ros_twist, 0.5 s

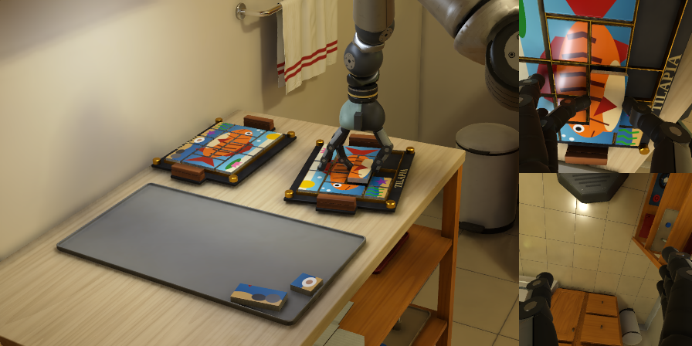R 404 72 1057, 0 0 -100, 0 100 0, 126, tips 0 -75 145, 23 74 147, 0 74 147, -23 74 147. L 444 537 896, -1 1 -100, -2 -100 -1, 36, tips 0 29 144, 23 -78 145, 0 -25 146, -23 -80 144. Base. Camera -1029 272 1632, 85 28 -45, 29 -96 -6

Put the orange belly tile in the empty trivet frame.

right_twist: {linear: {x: 0.000, y: 0.000, z: 0.000}, angular: {x: 0.00, y: 0.00, z: 0.00}}
right_gripper: {position: 0.126}
right_thumb: {thumb_x: 0.000, thumb_y: 0.000, thumb_z: 0.000}
right_index: {index_x: 0.000, index_y: 0.000, index_z: 0.000}
right_middle: {middle_x: 0.000, middle_y: 0.000, middle_z: 0.000}
right_ring: {ring_x: 0.000, ring_y: 0.000, ring_z: 0.000}
left_twist: {linear: {x: 0.000, y: 0.002, z: -0.013}, angular: {x: 0.17, y: -0.01, z: -0.02}}
left_gripper: {position: 0.021}
left_thumb: {thumb_x: 0.000, thumb_y: 0.000, thumb_z: 0.000}
left_index: {index_x: 0.000, index_y: 0.000, index_z: 0.000}
left_middle: {middle_x: 0.000, middle_y: 0.000, middle_z: 0.000}
left_ring: {ring_x: 0.000, ring_y: 0.000, ring_z: 0.000}
cmd_vel: {linear: {x: 0.000, y: 0.000}, angular: {z: 0.000}}
